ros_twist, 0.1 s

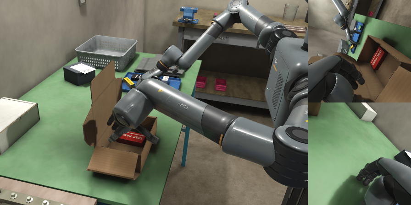R 605 -292 881, 0 0 -100, 94 34 0, 68, tips 17 5 123, 27 88 125, 6 89 125, -16 89 121. L 605 248 1022, 53 -10 -84, 6 100 -7, 31, tips 17 -23 123, 26 -70 125, 6 -71 124, -15 -71 121. Base. Camera 380 963 1548, 14 -86 -49, -98 -18 5

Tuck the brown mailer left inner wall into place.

right_twist: {linear: {x: 0.000, y: 0.064, z: 0.084}, angular: {x: -0.03, y: -0.05, z: 0.04}}
right_gripper: {position: 0.066}
right_thumb: {thumb_x: -0.005, thumb_y: 0.031, thumb_z: 0.000}
right_index: {index_x: 0.003, index_y: -0.019, index_z: 0.001}
right_middle: {middle_x: 0.000, middle_y: -0.031, middle_z: 0.000}
right_ring: {ring_x: 0.009, ring_y: -0.025, ring_z: 0.001}
left_twist: {linear: {x: 0.000, y: 0.000, z: 0.000}, angular: {x: -0.09, y: 0.02, z: 0.00}}
left_gripper: {position: 0.033}
left_thumb: {thumb_x: -0.001, thumb_y: 0.030, thumb_z: 0.000}
left_index: {index_x: 0.006, index_y: -0.029, index_z: 0.000}
left_middle: {middle_x: 0.000, middle_y: -0.038, middle_z: 0.000}
left_ring: {ring_x: -0.003, ring_y: -0.029, ring_z: 0.002}
cmd_vel: {linear: {x: 0.000, y: 0.000}, angular: {z: 0.00}}
